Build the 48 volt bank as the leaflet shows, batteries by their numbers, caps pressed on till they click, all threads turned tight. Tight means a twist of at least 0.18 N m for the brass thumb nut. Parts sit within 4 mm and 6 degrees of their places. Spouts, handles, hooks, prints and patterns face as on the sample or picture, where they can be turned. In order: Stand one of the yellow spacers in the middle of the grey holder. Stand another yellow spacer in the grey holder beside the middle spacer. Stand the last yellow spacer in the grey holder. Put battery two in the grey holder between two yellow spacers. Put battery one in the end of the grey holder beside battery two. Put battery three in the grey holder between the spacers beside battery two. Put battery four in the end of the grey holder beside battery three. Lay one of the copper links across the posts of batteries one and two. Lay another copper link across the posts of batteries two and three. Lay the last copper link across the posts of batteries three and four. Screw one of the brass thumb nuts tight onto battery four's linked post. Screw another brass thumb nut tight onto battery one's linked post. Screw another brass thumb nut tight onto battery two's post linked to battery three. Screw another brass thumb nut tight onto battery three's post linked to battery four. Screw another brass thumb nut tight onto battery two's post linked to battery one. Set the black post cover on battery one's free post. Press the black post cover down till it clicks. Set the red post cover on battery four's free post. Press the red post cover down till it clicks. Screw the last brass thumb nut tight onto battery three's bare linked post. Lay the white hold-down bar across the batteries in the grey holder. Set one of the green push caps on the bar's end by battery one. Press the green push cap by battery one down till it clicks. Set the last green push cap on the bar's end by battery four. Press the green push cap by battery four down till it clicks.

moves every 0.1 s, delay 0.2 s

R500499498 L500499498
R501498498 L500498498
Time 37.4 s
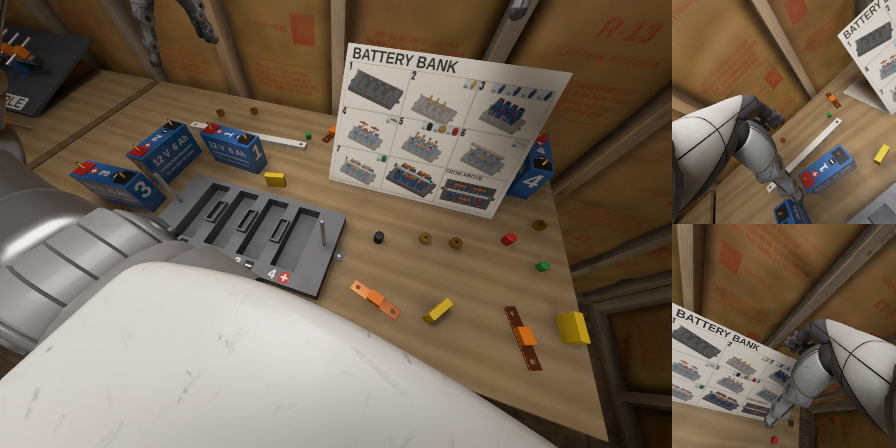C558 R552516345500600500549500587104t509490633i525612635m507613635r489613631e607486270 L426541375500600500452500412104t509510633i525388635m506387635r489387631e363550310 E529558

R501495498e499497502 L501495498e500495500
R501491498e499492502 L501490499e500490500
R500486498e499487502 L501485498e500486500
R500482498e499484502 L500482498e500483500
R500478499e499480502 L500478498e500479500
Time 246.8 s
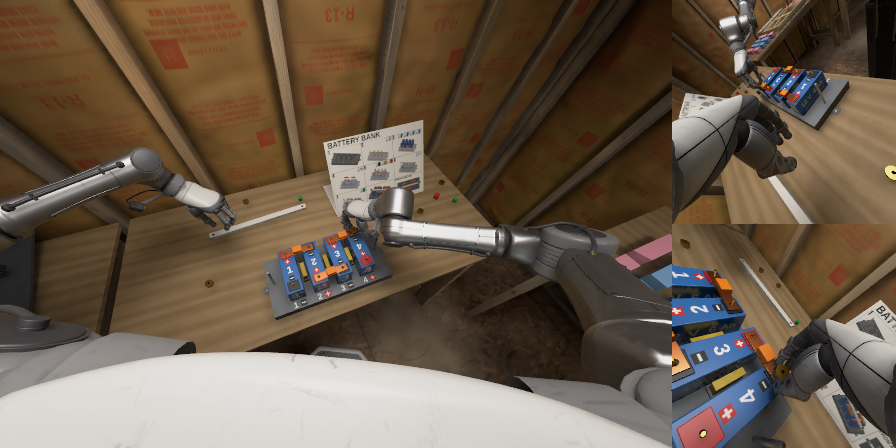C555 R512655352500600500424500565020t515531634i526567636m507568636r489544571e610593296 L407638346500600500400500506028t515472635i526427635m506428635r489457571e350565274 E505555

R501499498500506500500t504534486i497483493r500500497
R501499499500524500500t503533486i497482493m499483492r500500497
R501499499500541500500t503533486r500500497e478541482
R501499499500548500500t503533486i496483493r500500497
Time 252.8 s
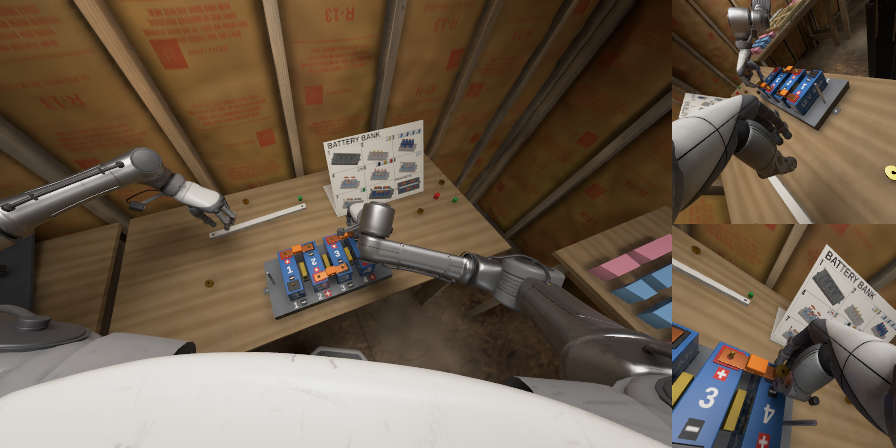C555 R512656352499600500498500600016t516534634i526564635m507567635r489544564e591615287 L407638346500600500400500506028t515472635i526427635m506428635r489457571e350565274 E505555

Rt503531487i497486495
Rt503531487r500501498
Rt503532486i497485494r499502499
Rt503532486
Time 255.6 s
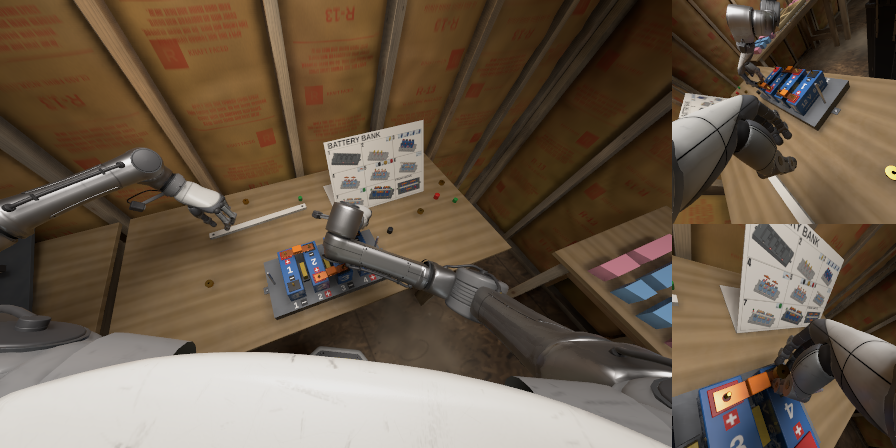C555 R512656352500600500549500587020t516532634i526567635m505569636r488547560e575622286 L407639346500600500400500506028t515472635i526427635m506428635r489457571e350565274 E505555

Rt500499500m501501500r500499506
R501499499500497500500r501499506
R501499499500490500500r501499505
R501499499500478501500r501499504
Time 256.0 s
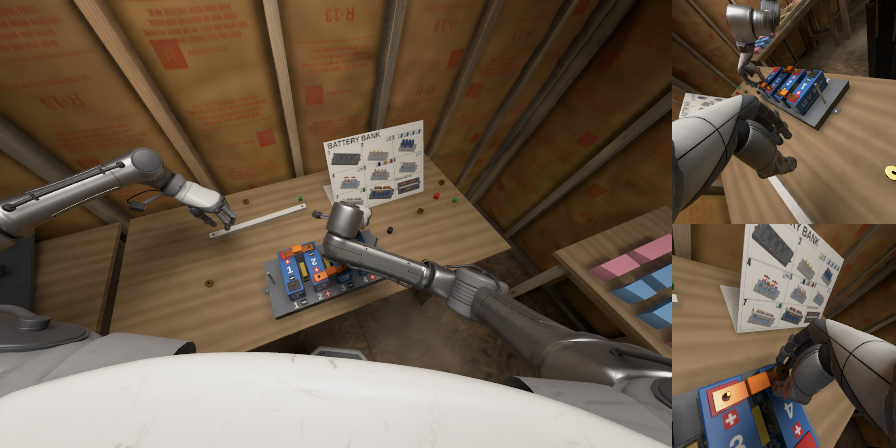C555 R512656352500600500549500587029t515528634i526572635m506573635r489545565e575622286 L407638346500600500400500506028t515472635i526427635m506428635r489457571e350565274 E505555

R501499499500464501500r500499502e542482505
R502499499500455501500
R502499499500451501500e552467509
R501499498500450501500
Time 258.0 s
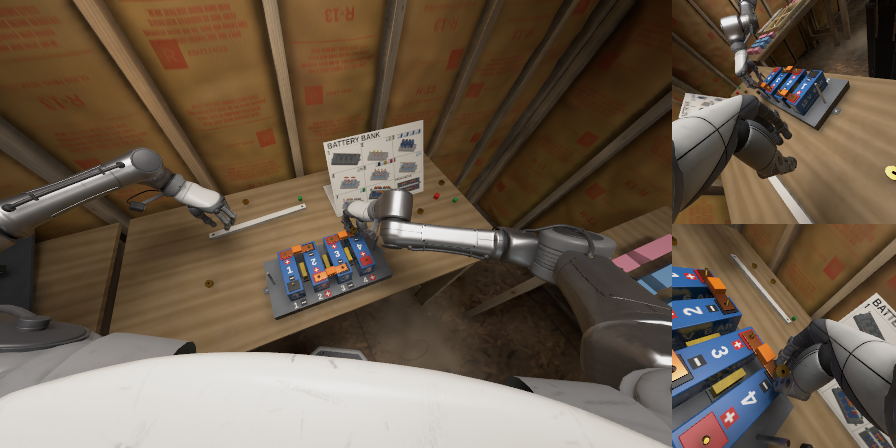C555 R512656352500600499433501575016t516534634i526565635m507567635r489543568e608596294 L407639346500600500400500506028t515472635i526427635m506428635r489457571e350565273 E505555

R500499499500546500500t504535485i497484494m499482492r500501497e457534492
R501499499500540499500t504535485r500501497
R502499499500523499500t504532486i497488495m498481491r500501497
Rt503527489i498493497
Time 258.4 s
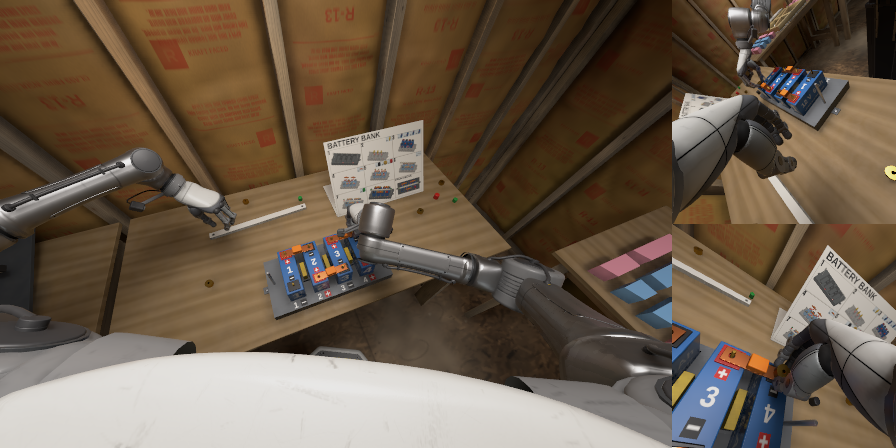C555 R512656352499600500498500600013t516536634i526561634m507569636r489544564e591616287 L407638346500600500400500506028t515472635i526427635m506428635r489457571e350565274 E505555

Rt503527489r500501498
Rt503530487i498492497m499478490
Rt503531486i497491496m499478489r500502499
R502499499500501499500t503533485i497489496m499476489
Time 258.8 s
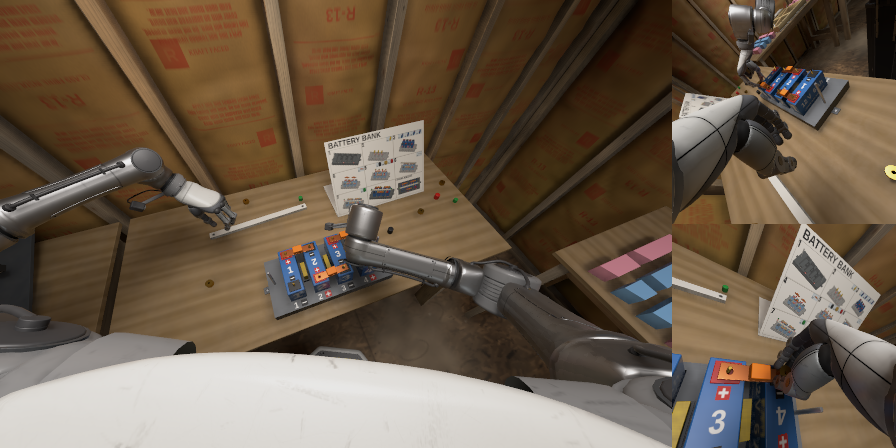C555 R512656352499600500510500599012t516536633i526560634m506569636r489545561e589617287 L408639346500600500400500506028t515472635i526427635m506428635r489457571e351565274 E505555

Rt503533486
Rt503533486
Rt502520493i499494498m503485494
Rt500503499i500500499m501497499
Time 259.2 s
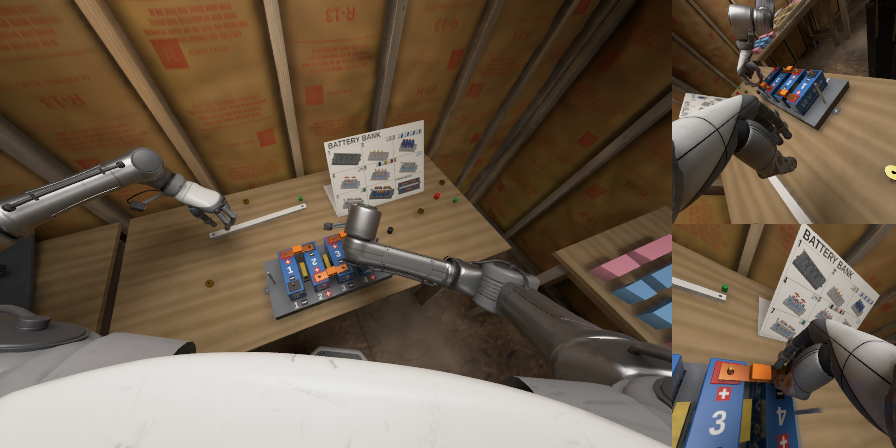C555 R512656352500600500511500599011t516537633i525558634m502569636r489547560e589617287 L408639346500600500400500506028t515472635i526427635m506428635r489457571e351565274 E505555

Rt500499500i500501500m501500500
Ri500501500m499500500
Rt500500499i500501500m500500499
Rt500499499i499502500m500501499
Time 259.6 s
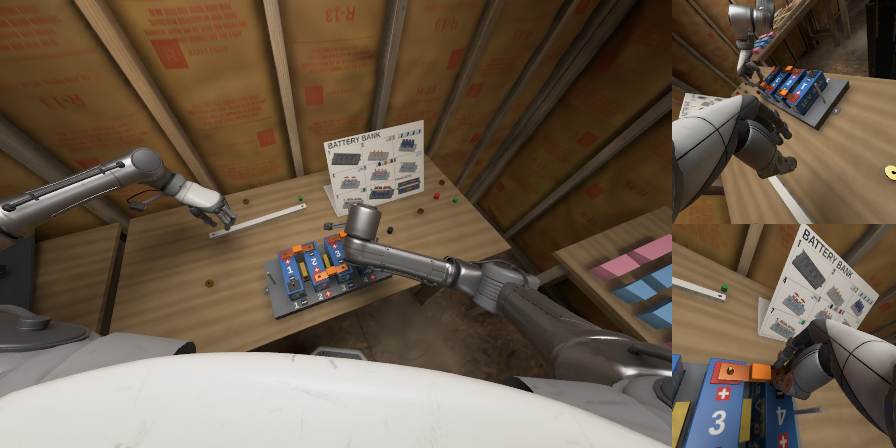C555 R512656352500600500511500599015t516535634i526560634m504571637r489547560e589617287 L407638346500600500400500506028t515472635i526427635m506428635r489457571e351565274 E505555

R503500499t499496499i499505500m500504499
Rt499494500i500511501m501505499r500498504
Rt499495501i500513501m502503499r500499505
Ri500511501m503500500r500499506
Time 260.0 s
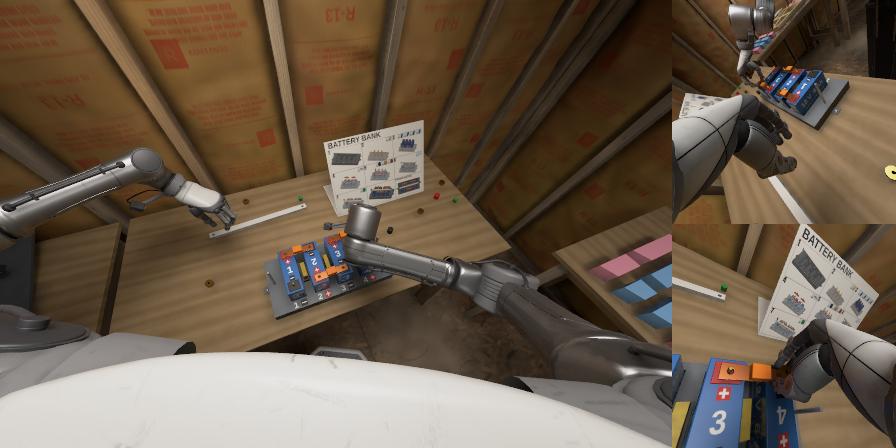C555 R512656352500600500511500599023t516531633i525566634m504574636r489546561e589617287 L407638346500600500400500506028t515472635i526427635m506428635r489457571e351565274 E505555

R500499498500496500500i500503501m502498500r500499506
R500499498500489500500i500499500m501497500r500499505
R500499499500479500500i500497500r500498504e522485505
R501499499500466501500
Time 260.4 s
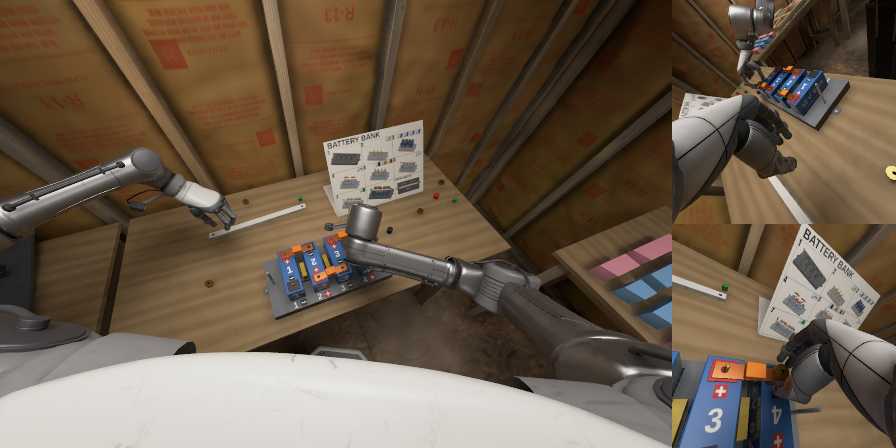C555 R512656352500600500507500600030t515529634i525575635m506574635r489545568e589617287 L407638346500600500400500506028t515472635i526427635m506428635r489457571e350565274 E505555

R502499499500457501500
R502499499500453501500e537458516
R501498500500456501500
R501497500500466501500
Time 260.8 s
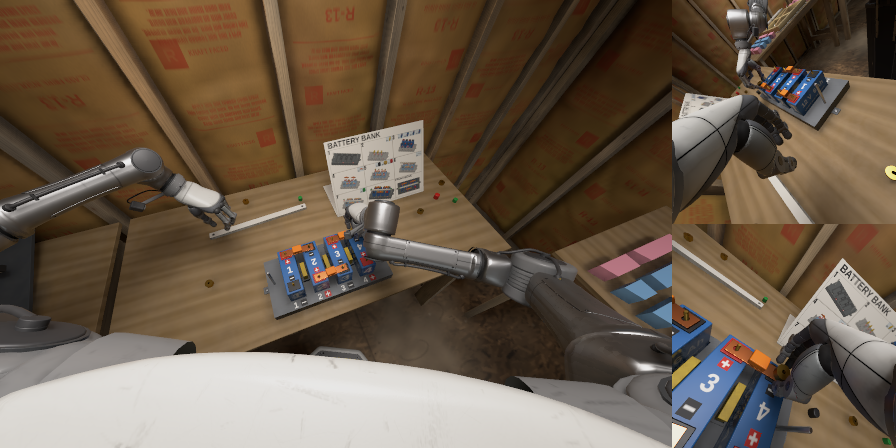C555 R512656352501600500458500591028t515529634i525573635m506572635r489543571e601608290 L407638346500600500400500506028t515472635i526427635m506428635r489457571e350565274 E505555

R501497499500478501500t500502500i500498500m500498500
Rt501504500i500496500m500496500
R501499498499497501500i500496500m500496500
R501500498t500499500i500495500m500496500
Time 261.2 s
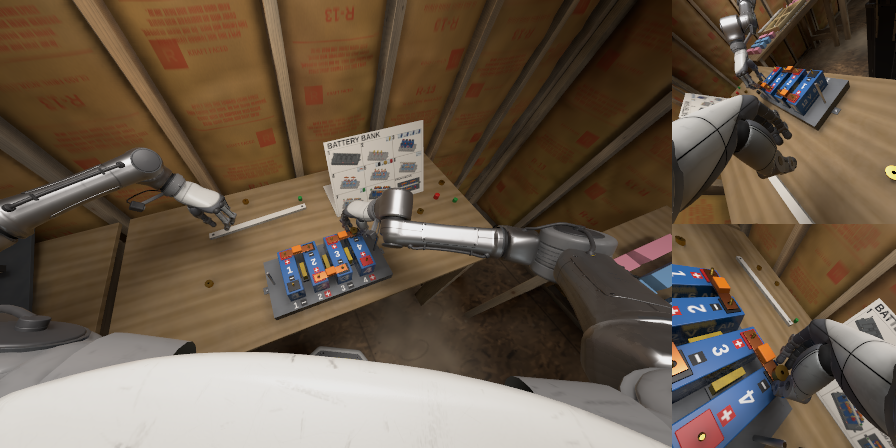C555 R512656352501600501424500565025t515529634i525571635m506571635r489543571e610592296 L407639346500600500400500506028t515472635i526427635m506428635r489457571e350565273 E505555

Ri500495500m500496500
Ri500495500m500495500
Rt500504499i500499499m500499499
Rt502519495i499493497m500493496r500501498
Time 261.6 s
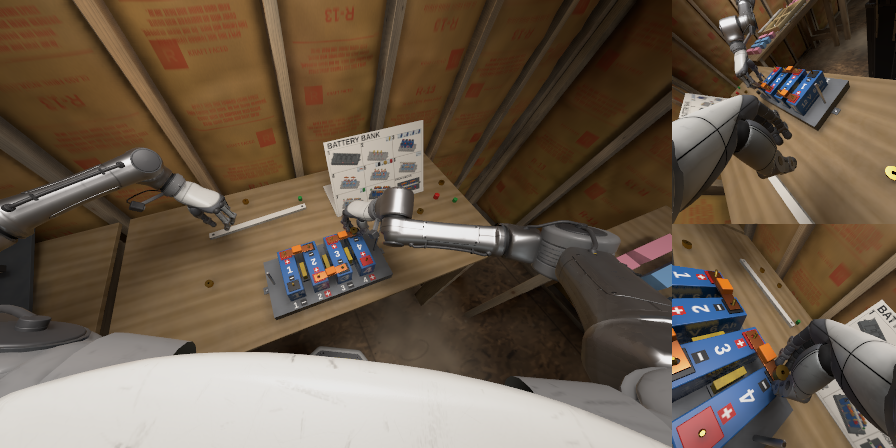C555 R512656352500600500424500565022t515529634i525566636m506566636r489543571e610592297 L407639346500600500400500506028t515472635i526427635m506428635r489457571e350565274 E505555

R501500498500507500500t503531489i498487494m500488493r500500497
R501499499500525500500t504535486i497483494m499484493r500500497
R501499499500541500500t503533487m499484493r500500497
R501499499501548500500t503533486m499483492r500500497e468545482
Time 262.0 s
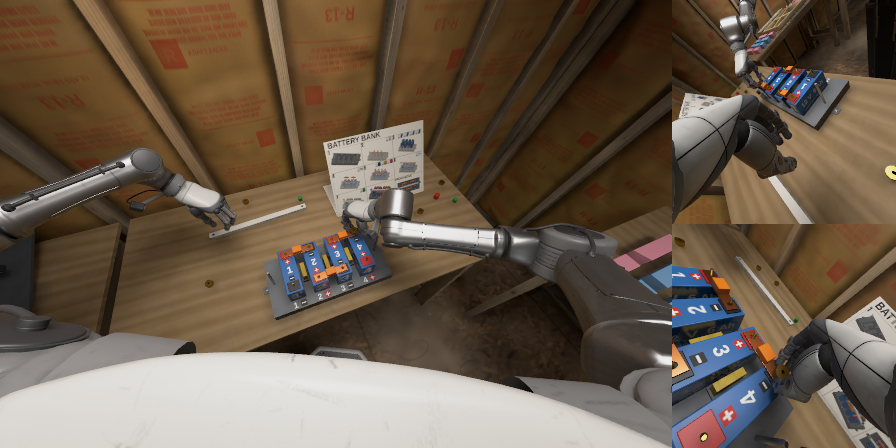C555 R512656352500600499434501575016t516533633i526564634m507566634r489543568e608597294 L407638346500600500400500506028t515472635i526427635m506428635r489457571e350565273 E505555

R501499499501542500500t503532486i498487494m499482491r500500497
R502499499501525499500t503532486i498489495m498480490r500501497
Rt502528488i499494497m498478489r500501497
Rt502528488i499495499m499475488r500501497
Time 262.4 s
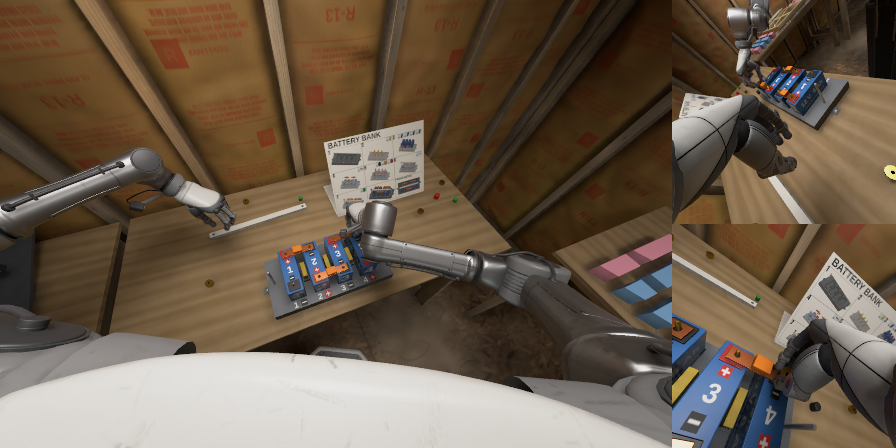C555 R512655352499600500482500598009t517538632i524556632m506569635r489544565e598611289 L407639346500600500400500506028t515472635i526427635m506428635r489457571e351565274 E505555

Rt501528489i500497500
Rt501528488m499474487r500501498
Rt501527488
Rt501527488r500502499
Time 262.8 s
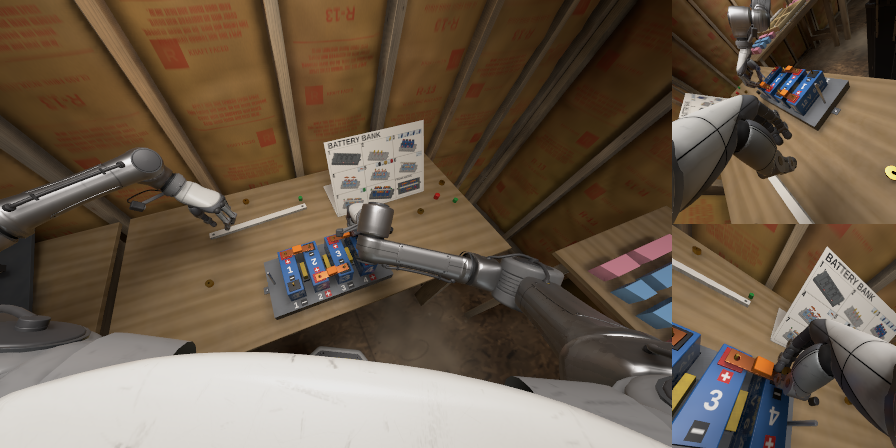C555 R511655352500600500483500599007t517539632i524555632m511568635r489545562e597612289 L408638346500600500400500506028t515472635i526427635m506428635r489457571e350565274 E505555

Rt502525488i499495497m502479491
Rt501516493i499496498m503486494
Rt500504498i500499499m500497499r500499500
Rt500499500i500499500m498500500
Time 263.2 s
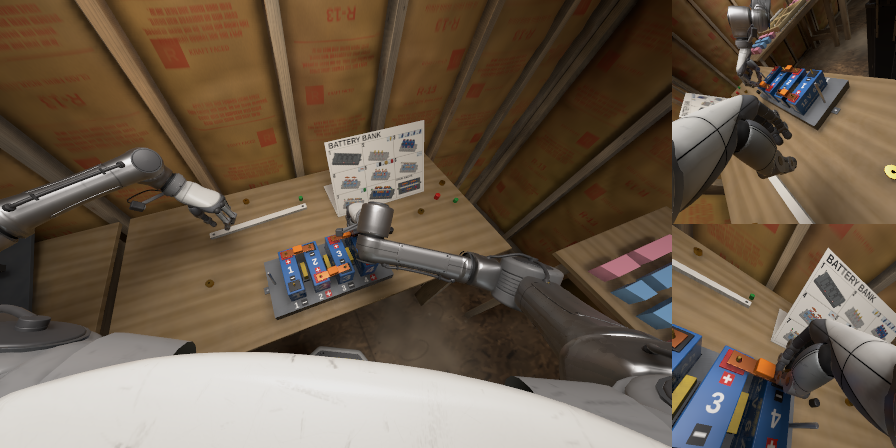C555 R511655352500600500483500598001t518543631i524554632m505568636r489547560e597611288 L408639346500600500400500506028t515472635i526427635m506428635r489457571e351565274 E505555

Ri501500500m499500500
Rt500499500i500501500m499500499
Rt500498500m499500499
Rt499495500i500504500m498502499
Rt498489502i501513502m500505499r500499504
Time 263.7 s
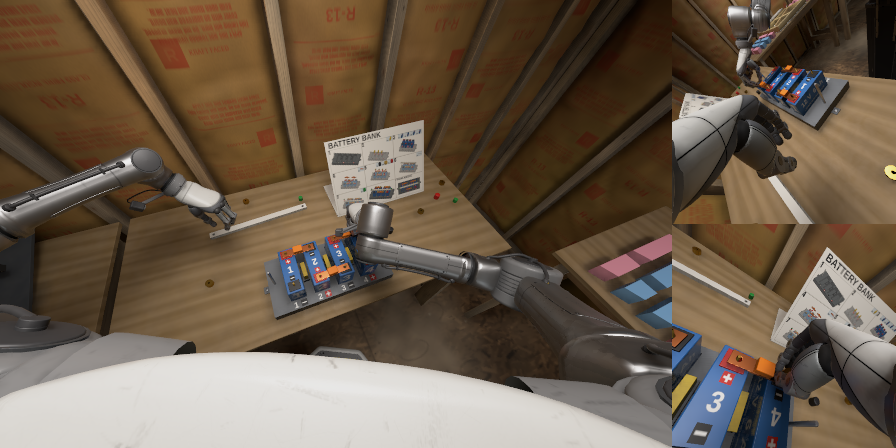C555 R511655352500600500483500599005t518543631i524555632m504571636r489546560e597612289 L408638346500600500400500506028t515472635i526427635m506428635r489457571e351565274 E505555

Rt497485503i502518503m501505499r500498506
Rt497486503i502516503m504503500r500498508
R502497500t498490502i501511502m503499500r500499506 L501500501t500502499i500498500m500497500
R501490499t500498501i500502501m502497500r500500504 L499503505500497500500
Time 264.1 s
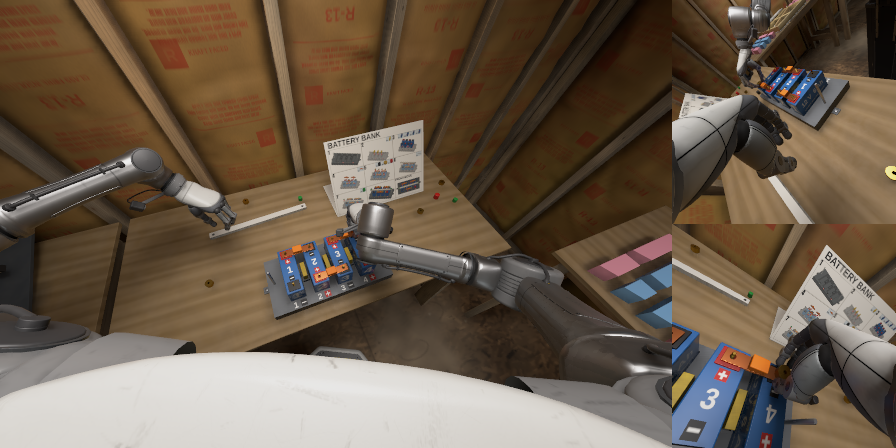C555 R512656352500600500484500599030t515528633i525572635m504577635r489544566e597612288 L407638346500600500400500506028t515472635i526427635m506428635r489457571e350565274 E505555

R505484498500499500500t500503500i500498500m501497500r500500503 L498506513501492500500t500502500i500498500
R519481494500498500500m501498500 L496511522501487500500e506509510
R535482490500497500500i500498500 L496514530500484500500
R549486487500496500500t500501500m500499500e546479482 L497516534500482501500
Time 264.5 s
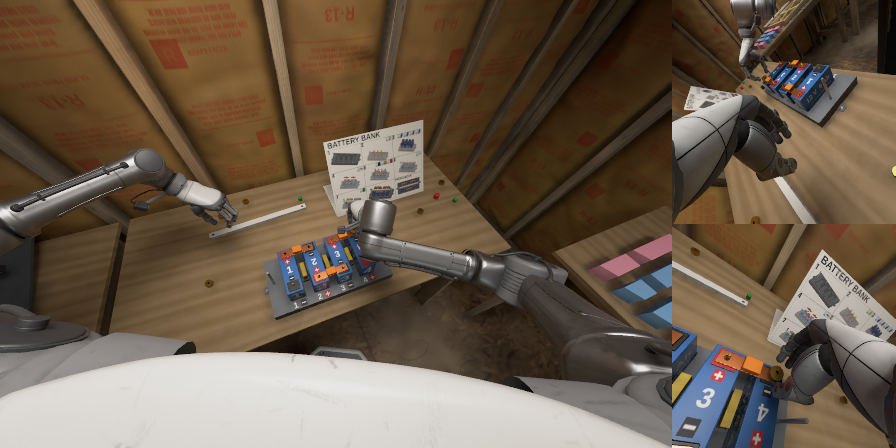C555 R514651352500600500482500598031t515527634i526574635m506574635r489543571e598610289 L407641351500600500400500498033t515474634i526425635m506425635r489457571e351567275 E505555

R555489486500495501500t500501500e551475476 L497517536501480501500
R557490485500495501500e551473470 L495518536501480501500
R556491484499496500500e547471468 L494518536501480500500
R556490485499496500500e544466467 L494518536501480501500
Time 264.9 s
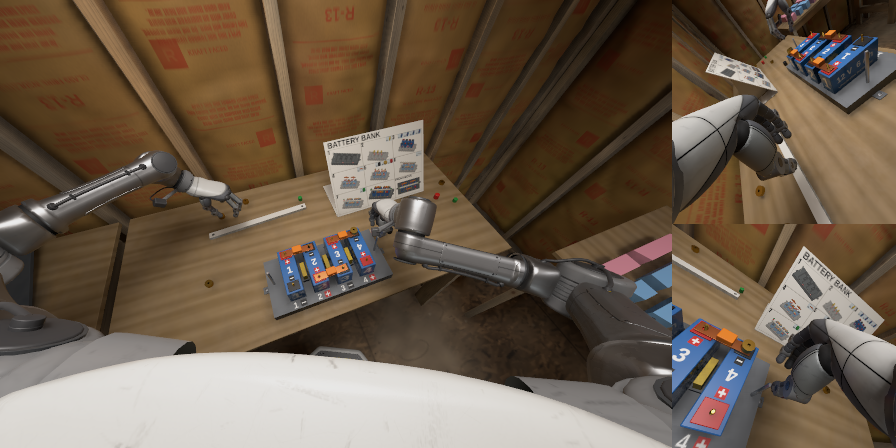C555 R533646347500600501477499597029t515528634i526573635m507573635r489543571e615602281 L404648365500600499404500472033t514474634i526425635m506425635r489457571e355573280 E505555

R556491486500495500500e542462465 L495518536501480501500
R557492485500495500500e539459463 L495518536501480501500
R556492485500496500500e533457465 L495517536502480501500
R554492485500496500500 L495518536502480501500
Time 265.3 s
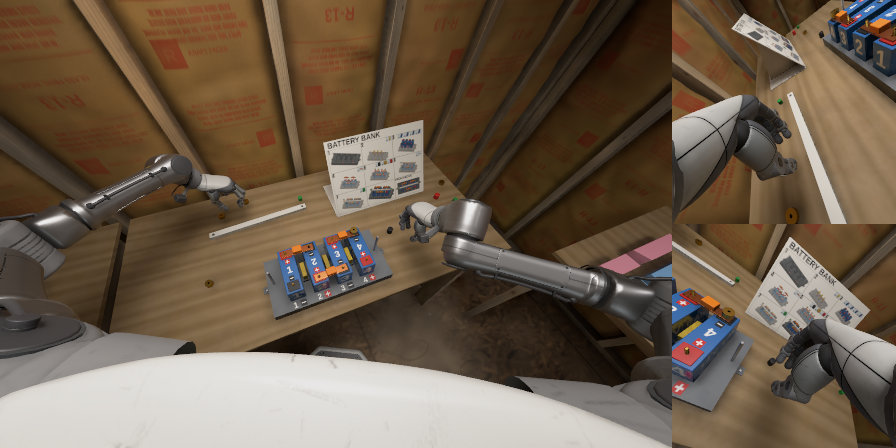C555 R559642340500600500469500595028t515528634i526573635m507573635r489543571e639585262 L401657383500600499418500443033t514474634i526425635m506425635r489457571e363581289 E505555

R549492487500496500500 L495518537501480501500
R537494490499497500500 L494520536501480501500
R524496494 L495521533501482501500
R511498497 L496521527501486501500
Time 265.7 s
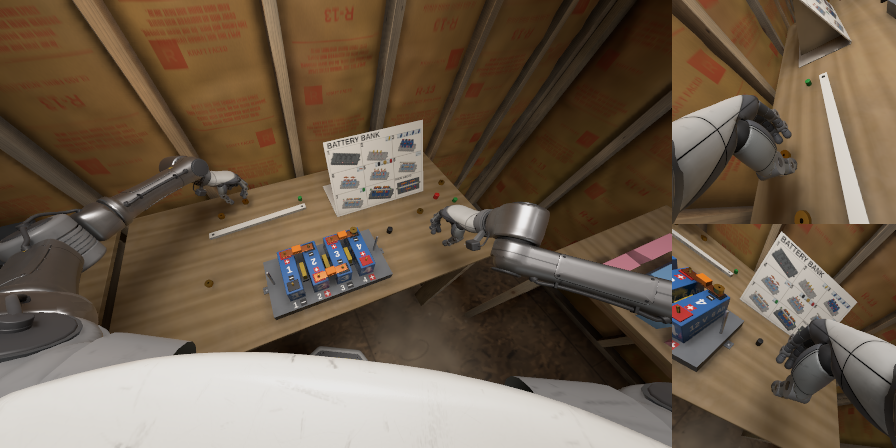C555 R579639336500600500464500593028t515529634i526573635m507573635r489543571e648568250 L399665398500600499437499422033t514474634i526425635m506425635r489457571e372588298 E505555

R503499498 L497519520501490501500
L498516510
R500499498 L499511502501498501500
hold
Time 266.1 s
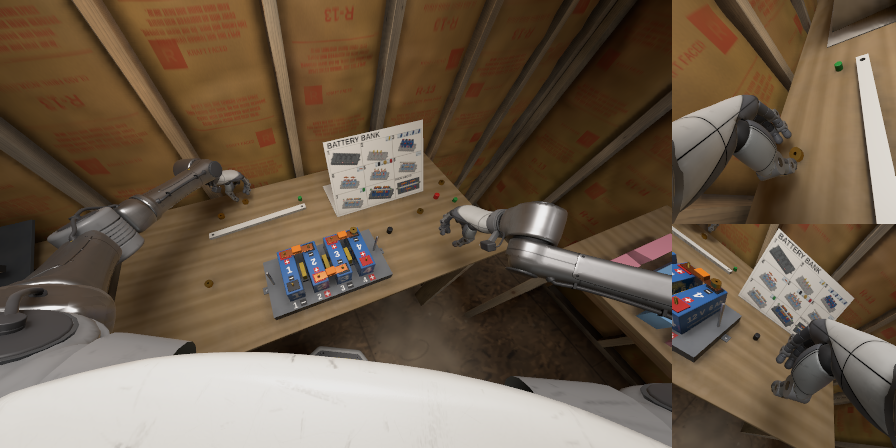C555 R582638335500600500464500593028t515529634i526573635m507573635r489543571e649565247 L397673407500600499449499414033t514474634i526425635m506425635r489457571e380591303 E505555

hold
L500499498
hold
hold
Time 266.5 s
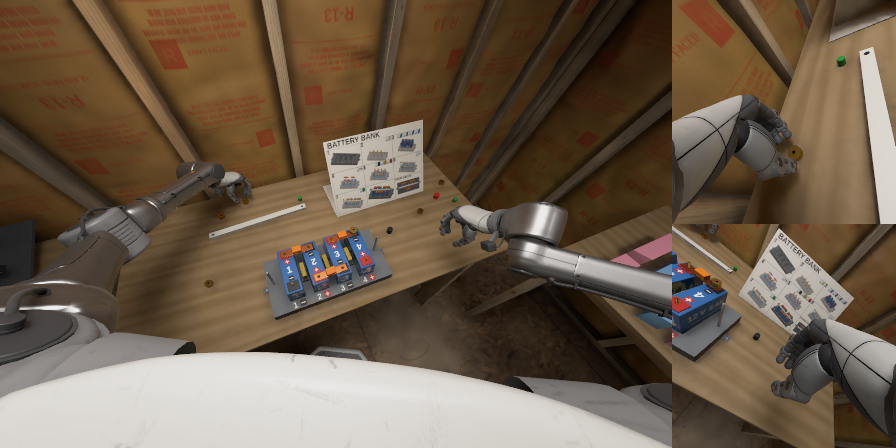C555 R582638335500600500464500593028t515529634i526573635m507573635r489543571e649565248 L397675407500600500450499414033t514474634i526425635m506425635r489457571e383593305 E505555

hold
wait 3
R499500499
L500498499
hold
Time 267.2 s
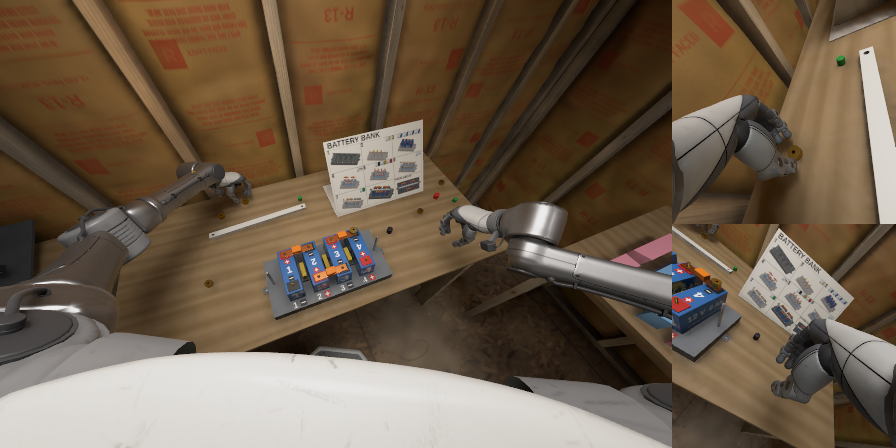C555 R582638335500600500464500593028t515529634i526573635m507573635r489543571e649565248 L397675407500600500450499414033t514474634i526425635m506425635r489457571e383593304 E505555

hold
hold
L500506498
L500513498501500500500
L501515499
